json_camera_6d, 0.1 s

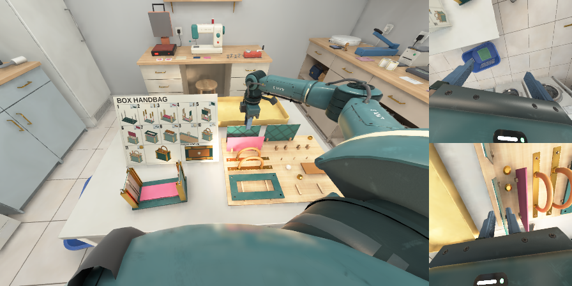R 154 -86 721, 0 70 72, 6 71 -70, 24. L -547 18 198, 0 69 72, -39 66 -64, 110. Base. Head -29 46. Camera 581, 0 -70 -72
{"right": {"position": [0.154, -0.086, 0.721], "rotation": [0.998, -0.042, 0.038, 0.056, 0.715, -0.697], "gripper": 0.024}, "left": {"position": [-0.547, 0.018, 0.198], "rotation": [0.921, 0.281, -0.271, -0.390, 0.665, -0.637], "gripper": 0.110}, "base": [0.000, 0.000, 0.000], "head": [-0.510, 0.801]}

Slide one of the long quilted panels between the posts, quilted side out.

{"right": {"position": [0.154, -0.072, 0.735], "rotation": [0.998, -0.042, 0.037, 0.056, 0.715, -0.696], "gripper": 0.024}, "left": {"position": [-0.547, 0.018, 0.199], "rotation": [0.921, 0.281, -0.271, -0.390, 0.665, -0.637], "gripper": 0.110}, "base": [0.000, 0.000, 0.000], "head": [-0.508, 0.801]}
